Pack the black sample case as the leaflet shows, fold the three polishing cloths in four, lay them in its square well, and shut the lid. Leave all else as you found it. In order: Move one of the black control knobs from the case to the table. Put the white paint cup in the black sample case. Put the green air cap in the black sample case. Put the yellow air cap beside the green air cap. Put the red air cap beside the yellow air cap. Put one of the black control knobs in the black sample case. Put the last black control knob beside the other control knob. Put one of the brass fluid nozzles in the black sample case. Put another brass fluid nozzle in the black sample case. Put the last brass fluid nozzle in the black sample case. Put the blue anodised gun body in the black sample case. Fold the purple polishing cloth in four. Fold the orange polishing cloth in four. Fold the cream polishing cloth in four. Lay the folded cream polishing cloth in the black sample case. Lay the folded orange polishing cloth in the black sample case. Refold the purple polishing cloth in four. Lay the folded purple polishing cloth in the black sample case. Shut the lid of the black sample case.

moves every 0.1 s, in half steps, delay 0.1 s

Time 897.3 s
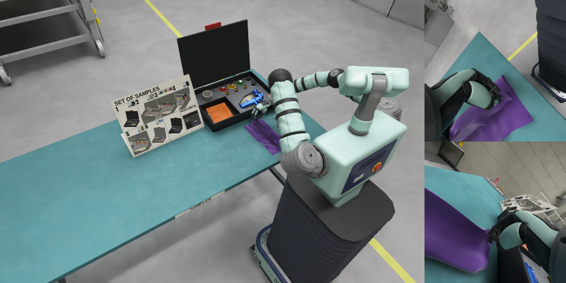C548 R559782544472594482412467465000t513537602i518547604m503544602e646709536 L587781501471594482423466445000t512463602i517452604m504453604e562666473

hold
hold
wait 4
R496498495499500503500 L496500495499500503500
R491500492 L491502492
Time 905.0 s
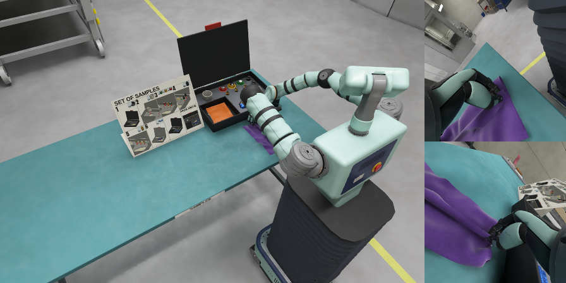C548 R556790543497600497408496461000t513538602i518547605m503544603e631704530 L586790500497600498416497445000t512464602i517452605m503453604e537681470

R496498495t500487502i500507500m500509502 L496498495t501513502i500491501m500492501
R498496494 L497500497t500508501i500494501m500495501
R498496494m500504500 L496498495t500505500i500496500m500496500
R498498494t500496500i500503500m500503500 L496498495t500503500i500497500m500497500
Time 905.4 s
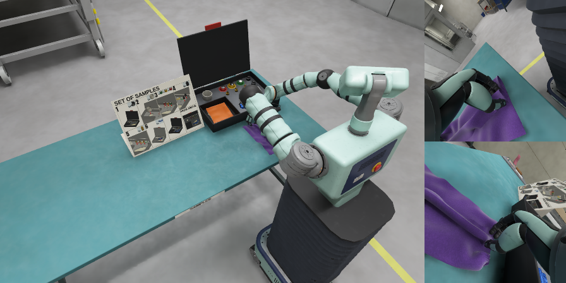C548 R555790543497600498408496461014t513526605i518553605m503553605e631705529 L585790499498600498416497445015t513474604i518446605m503446605e536681470

R496498495t500496500i500504501m500504500 L496498495t500504500i500496500m500496500
R496498495t500496500i500504500m500504500 L496498495
R498498494t500496500i500504500m500504500 L496500495t500505500i500496500m500496500
R498500494t500496500i500504500m500504500 Li500497500
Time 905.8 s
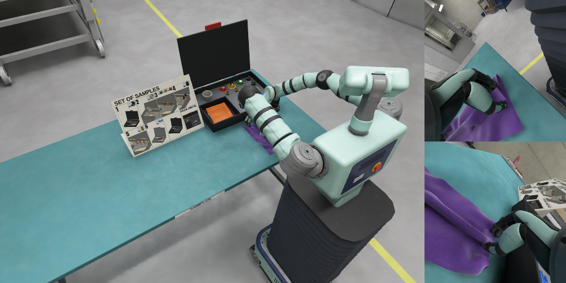C548 R554790542497600498408496461025t512521605i518558605m503558605e630705528 L583790498498600498416497445025t513479604i518442605m503442605e535681469

R499500496 L499500496
Rt501497500m500501500 Li500498500m500499500
R501498497 Lm500499500
hold
